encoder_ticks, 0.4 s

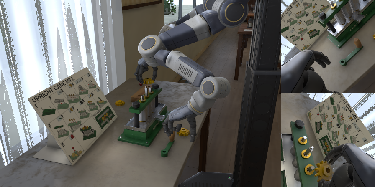R joints 27 59 -98 111 27 -73 58, 403 24 213, 0 0 -100, 86 51 0, 46, tips 15 17 124, 24 77 125, 6 77 125, -10 43 55, -22 42 51. L joints 10 61 120 109 -37 -110 -157, 239 387 132, 1 0 -100, -91 42 0, 70, tips 15 -4 125, 24 -89 125, 6 -89 126, -10 -40 66, -22 -39 60. Torso joints 679. Base. Camera 241 1200 622, 15 -91 -37, -99 -15 -3
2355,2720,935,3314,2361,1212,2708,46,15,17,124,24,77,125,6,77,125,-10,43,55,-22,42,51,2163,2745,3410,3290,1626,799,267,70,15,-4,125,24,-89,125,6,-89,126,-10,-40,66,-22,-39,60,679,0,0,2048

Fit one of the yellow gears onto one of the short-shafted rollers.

2333,2707,933,3306,2347,1219,2712,31,16,40,119,23,65,123,5,67,123,-10,44,55,-21,42,51,2163,2745,3410,3289,1626,799,267,70,15,-4,125,24,-89,126,6,-90,126,-10,-40,66,-21,-39,59,679,0,0,2048
